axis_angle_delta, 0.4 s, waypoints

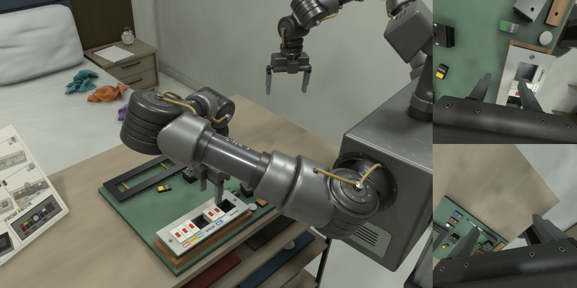R 510 -189 252, 0 0 -100, -62 -78 0, 110. L 454 217 94, 0 0 -100, -100 7 0, 56. Base. Camera -124 779 848, 57 -58 -59, -71 -70 0

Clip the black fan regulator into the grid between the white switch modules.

right position: 0.1 -0.1 -0.1; rotation: 0.70 0.72 -0.06 0.1
left position: 15.1 -6.3 -1.8; rotation: 1.00 0.03 -0.04 0.1
base: 0.0 0.0 0.0
